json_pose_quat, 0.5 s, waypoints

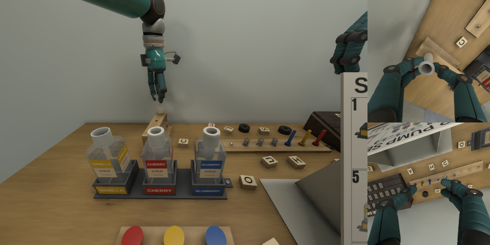R 442 -341 265, 1 1 -100, 23 97 1, 48, tips 0 -33 146, 12 32 147, -12 32 147. L 616 86 150, 4 1 -100, -88 -48 -4, 14, tips 0 15 145, 12 -17 146, -12 -17 146. Base. Head 0 30. Camera 198 0 286, 87 0 -50, 0 -100 0
{"right": {"position": [0.442, -0.341, 0.265], "rotation": [0.004, 0.113, 0.994, 0.005], "gripper": 0.048, "thumb": [0.000, -0.033, 0.146], "index": [0.012, 0.032, 0.147], "middle": [-0.012, 0.032, 0.147]}, "left": {"position": [0.616, 0.086, 0.150], "rotation": [0.016, -0.859, 0.511, -0.013], "gripper": 0.014, "thumb": [0.000, 0.015, 0.145], "index": [0.012, -0.017, 0.146], "middle": [-0.012, -0.017, 0.146]}, "base": [0.000, 0.000, 0.000], "head": [0.000, 0.519]}

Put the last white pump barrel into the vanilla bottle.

{"left": {"position": [0.614, 0.086, 0.205], "rotation": [0.019, -0.859, 0.512, -0.010], "gripper": 0.001, "thumb": [0.000, 0.004, 0.141], "index": [0.012, -0.007, 0.143], "middle": [-0.012, -0.006, 0.142]}, "head": [-0.002, 0.519]}
